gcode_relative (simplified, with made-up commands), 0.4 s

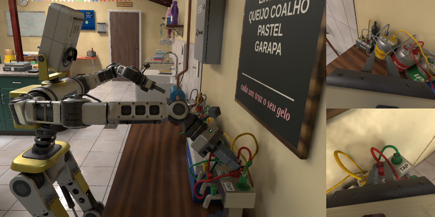R 754 -394 222, 78 -27 -56, -33 -94 0, 17. L 470 330 255, 77 42 -47, 49 -87 2, 32. Base. Camera 619 -1019 553, -10 95 -28, 99 11 2

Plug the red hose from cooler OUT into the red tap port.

T1 G91 G1 X0.1 Y-0.5 Z-18.2 A-0.1 B0.4 C-0.3 S0.0
T2 G91 G1 X4.6 Y-2.0 Z-0.1 A0.1 B0.3 C0.0 S31.6
